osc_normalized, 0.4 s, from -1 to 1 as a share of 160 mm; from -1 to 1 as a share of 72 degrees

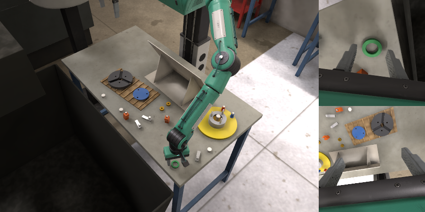R 501 5 1400, 0 0 -100, 0 -100 0, 110. L 595 585 889, 0 0 -100, 87 -49 0, 56. Base. Camera 1043 1001 2023, -42 -50 -76, -76 65 -1

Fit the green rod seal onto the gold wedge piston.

[0.000, 0.000, 0.000, 0.000, 0.000, 0.000, -1.00, 0.002, 0.002, -0.059, -0.002, 0.002, 0.007, -0.02, 0.000, 0.000, 0.000]
